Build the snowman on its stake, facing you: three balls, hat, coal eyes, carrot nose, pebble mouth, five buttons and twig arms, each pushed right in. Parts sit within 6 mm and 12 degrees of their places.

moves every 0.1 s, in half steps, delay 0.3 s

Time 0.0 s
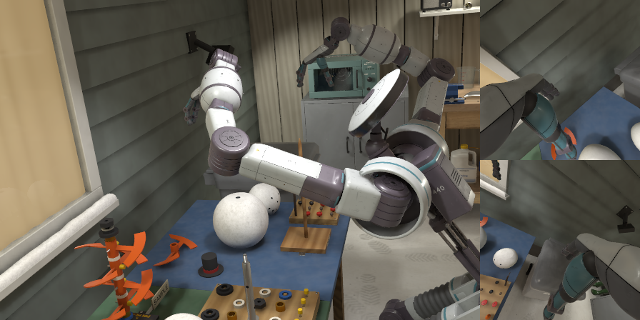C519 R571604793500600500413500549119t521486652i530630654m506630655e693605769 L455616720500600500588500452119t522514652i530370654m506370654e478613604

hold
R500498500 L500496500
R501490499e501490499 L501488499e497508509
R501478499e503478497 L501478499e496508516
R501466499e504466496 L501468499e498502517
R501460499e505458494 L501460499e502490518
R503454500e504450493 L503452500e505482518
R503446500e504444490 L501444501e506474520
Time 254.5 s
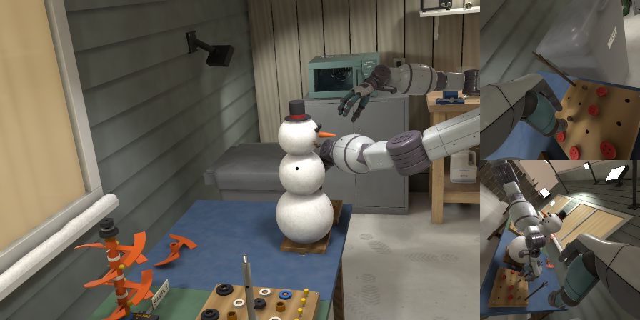C519 R605641784446583483445450433078t521509653i530607654m506607654e756627814 L550716739483597485567501426010t521463654i523420655m508446593e618635623

L504542498499502499500
L504550498
L500538500
L499520499
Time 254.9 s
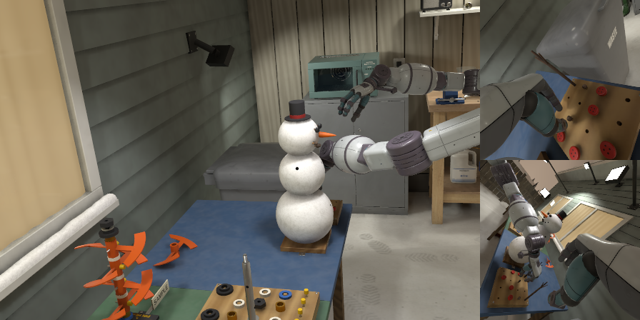C519 R605641784446583483445450433078t521509653i530607654m506607654e756627814 L550720738483597485567500426010t521463654i523420655m508446593e619637624

hold
L500500500
Lt500497500i500502500
Lt501493500i501505500
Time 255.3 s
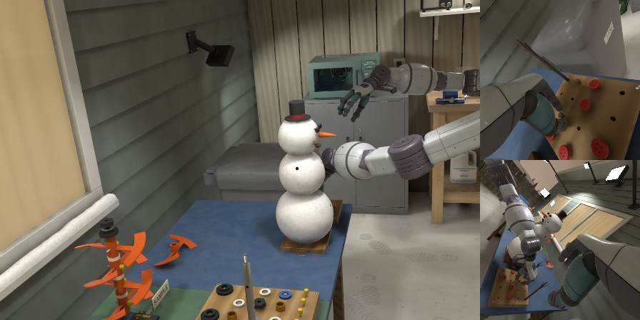C519 R605641784446583483445450433078t521509653i530607654m506607654e756627814 L550725738483597485567500425010t521463654i523420655m508446593e621640625

Li501506500
Lt500494500i501506500
Lt500494500i501505500
Lt500498499i500502499
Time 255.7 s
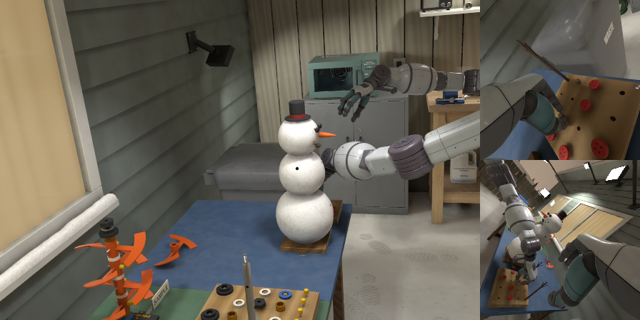C519 R605641784446583483445450433078t521509653i530607654m506607654e756627814 L550725738483597485567500425003t522458654i524424655m508446593e621640626

Lt500495498i500505498m500500498
Lt501492497i501508497m500501496
L500496500
L500470500t501491497i501509497m500500496
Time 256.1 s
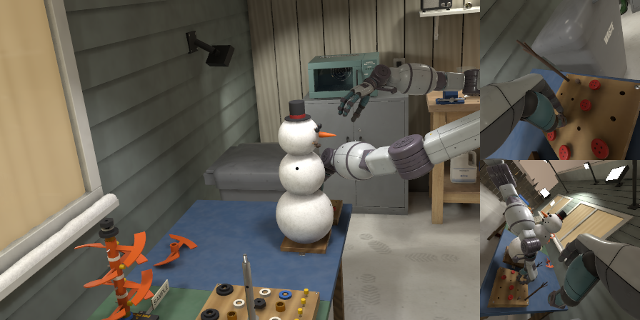C519 R605641784446583483445450433078t521509653i530607654m506607654e756627814 L550725738483597485567500425000t522456654i524426655m508446593e621640626

L501440499503500503500m501500496e482472475
L510420493506498514500m501500496e477472448
L524420484511496527500m500500496e482486428
L546434472514496532500m500500496e490508411
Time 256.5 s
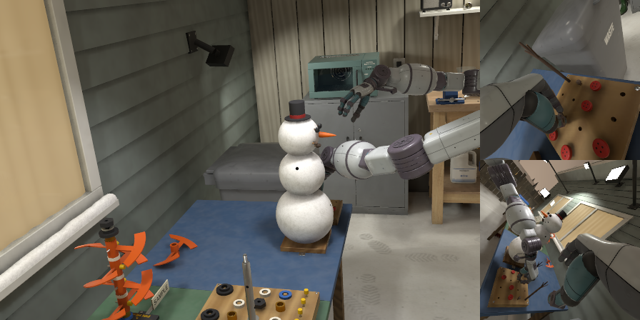C519 R605641784446583483445450433078t521509653i530607654m506607654e756627814 L550720739482597485567501425000t522455653i524427655m508446588e619637623

L557436463515496536500m500500496e497516407
L567446456514496535500e506526409
L571448454514496535500m500499497e512530418
L568448454515496536500e515528426
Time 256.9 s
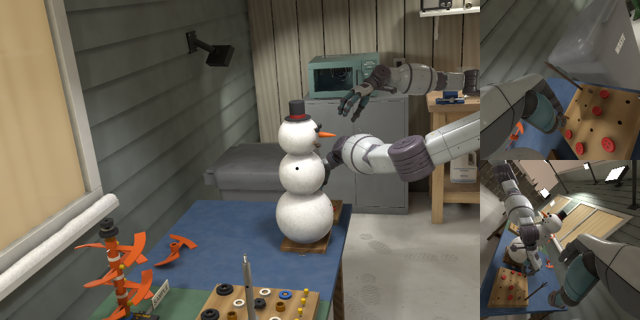C519 R605641784446583483445450433078t521509653i530607654m506607654e756627814 L557705734463593493566521428000t522455653i524427655m509446583e616637607

L568450454514496538500
L564452453512496536500m500499498
L558448453514496535500
L548448449515496536500e518520449
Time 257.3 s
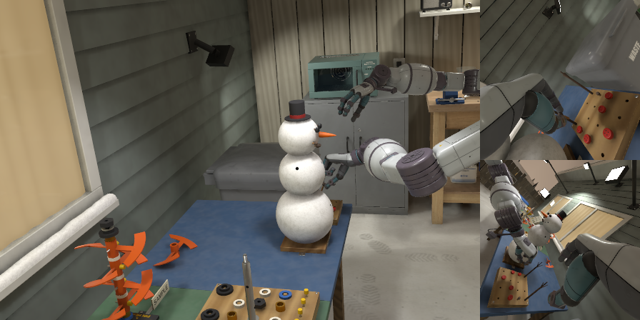C519 R605641784446583483445450433078t521509653i530607654m506607654e756627815 L570693725441581501560545433000t522455653i524427655m509445580e619642591

L541446448514496538500e516512451
L532446445514496538500e514510453
L525444444514494538500e514510453
L517444442514494538500e514504453
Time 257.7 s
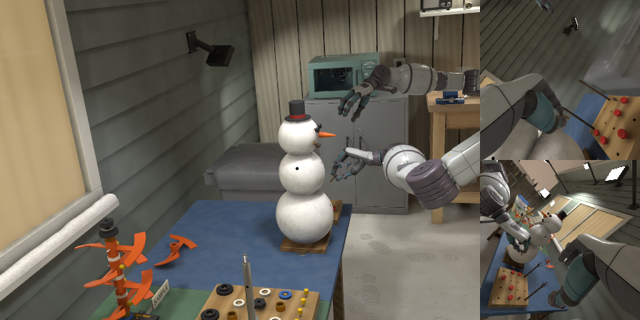C519 R605641784446583483445450433078t521509653i530607654m506607654e756627814 L579681715423564508547565440000t522455653i524427655m509444578e623646580

L510442440514494538500e514498453
L501442438514496538500e511494450
L497442436515496536500e511492450
L492440435514496538500e510490452
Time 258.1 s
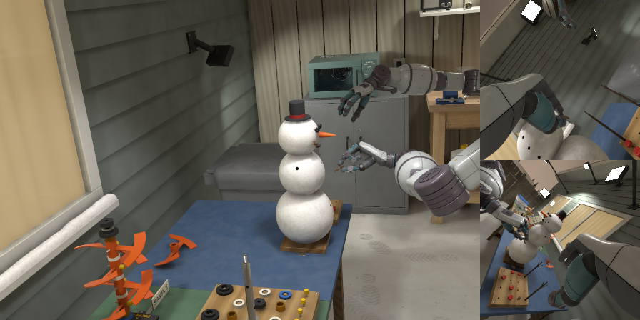C519 R605640784446583483445450433078t521509653i530607654m506607654e756627814 L582668704410541510531580449000t522455653i524427655m509444578e625647571

L490436435514494538500e509486456
L491440437514494538500e509486459
L490438438515496536500e507484463
L479438441514496538500e506480467
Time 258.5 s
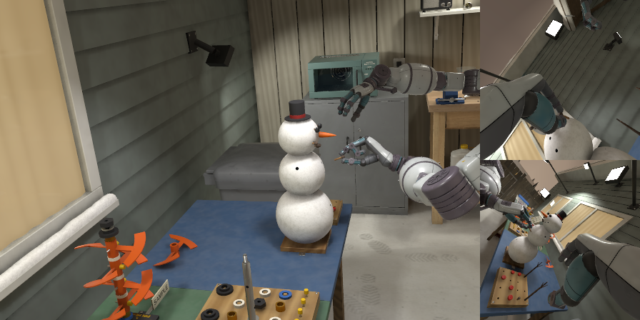C519 R605641784446583483445450433078t521509653i530607654m506607654e756627815 L581655691402517511511590458000t522455653i524427655m509444578e627645560

L467446450514496535500e502482477
L457464473509496522500e496486496
L455486496505498510500e492492509
L463498507
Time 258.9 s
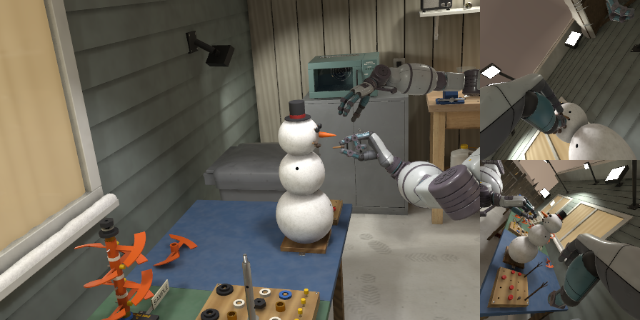C519 R605640783446583483445450433078t521509653i530607654m506607654e756627814 L577641679401491509489594468000t522455653i524427655m509444578e628641553

L476498508
L489500503
L496500502
hold
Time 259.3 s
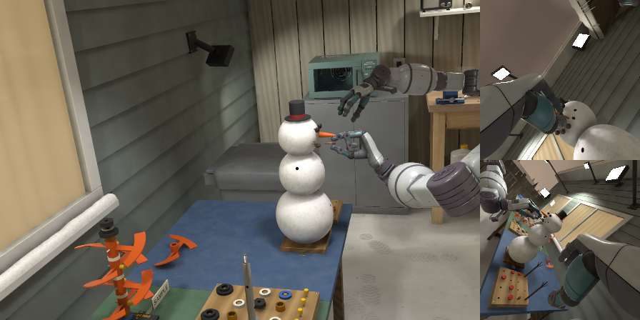C519 R605641784446583483445450433078t521509653i530607654m506607654e756627814 L570639679401487509485594469000t522455653i524427655m509444578e627639555

hold
hold
L486500506502500507500
L473498511503502511500
L468498511502502510500
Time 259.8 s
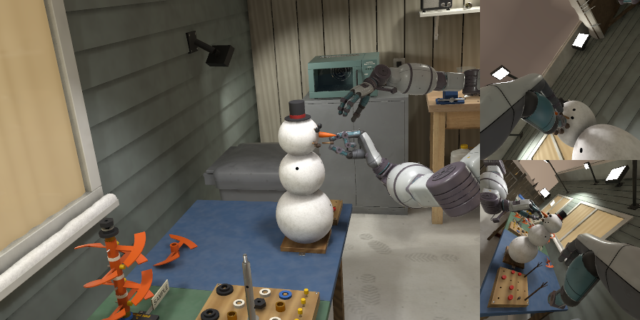C519 R605641784446583483445450433078t521509653i530607654m506607654e756627814 L569639679401487508485594469000t522455653i524427655m509444578e627640555

L469498509
L473498508e490492513
L476498508
L485500505
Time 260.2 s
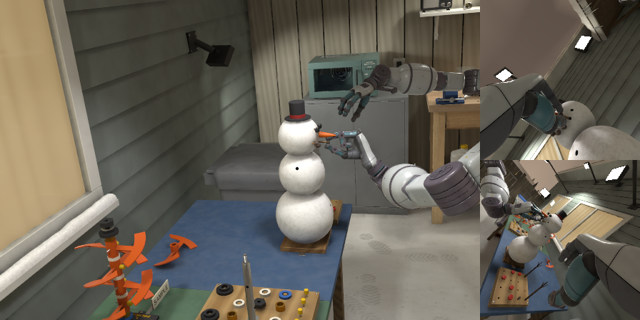C519 R605641784446583483445450433078t521509653i530607654m506607654e756627814 L564639681402481509479593471000t522455653i524427655m509444578e626640558

Lt501493498i501507498
Lt500498499i500502499
L500500500t500501500i500499500
hold
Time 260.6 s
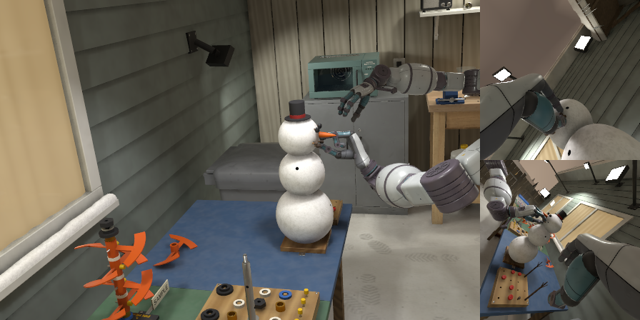C519 R605641784446583483445450433078t521509653i530607654m506607654e756627814 L560639682402481509479593471000t522455653i524427655m509444578e625639560

Lt500501500i500499500
Lt500501500i500499500
Lt500503500i499497500
Lt500503500i499497500
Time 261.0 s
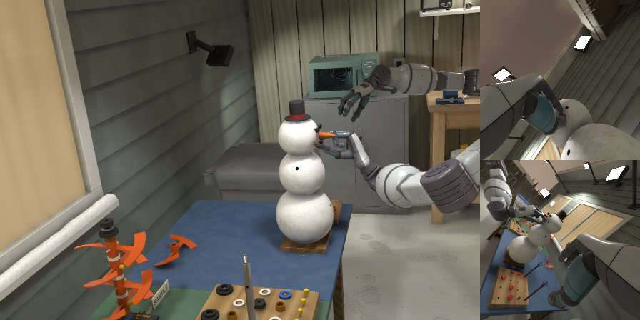C519 R605641784446583483445450433078t521509653i530607654m506607654e756627814 L560639682402481509479593471002t521457653i524425655m509444578e625639560

Lt500504500m500500502
Li500499500m500501506
Lt500502500m500503507
L500502500m500501509
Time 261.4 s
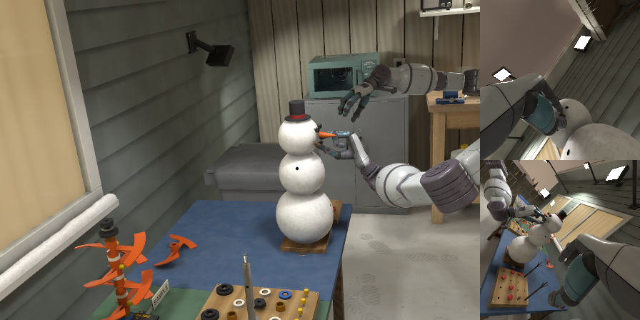C519 R605641784446583483445450433078t521509653i530607654m506607654e756627814 L560639682402481509479593471006t521460653i523422655m509444578e625639560

Lm500500504
L500502500i500499500m500500503
L503502500t500501500m500500503
L520502494m500501504
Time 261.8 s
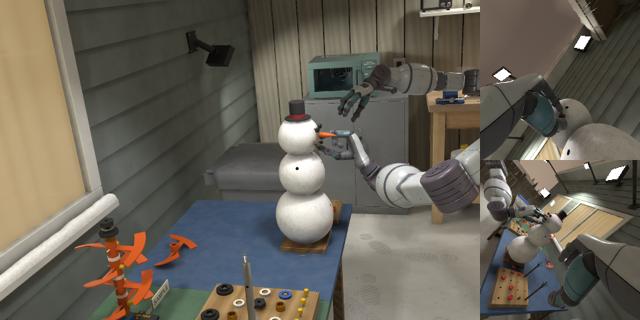C519 R605641784446583483445450433078t521509653i530607654m506607654e756627814 L560639682402481509479593470008t521462653i523422655m509447587e625639560

L535502489m499500503
L529512484m499499502
L511522486e505504491
L498526487m500499501
